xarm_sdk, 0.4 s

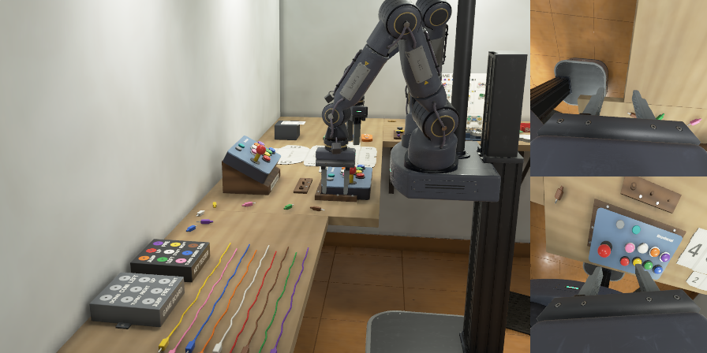R 306 -43 190, 0 0 -100, 37 -93 0, 59. L 340 300 116, 0 0 -100, 100 0 0, 50. Base. Camera 220 1979 640, 18 -94 -28, -98 -19 -2
right.set_servo_cartesian([306.5, -43.3, 190.1, 179.9, -0.1, 21.5])
right.set_gripper_position(460)
left.set_servo_cartesian([339.9, 300.4, 116.3, 179.8, 0.1, 89.9])
left.set_gripper_position(390)
base.move(0.0, 0.0, 0.0)

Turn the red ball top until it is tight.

finish()
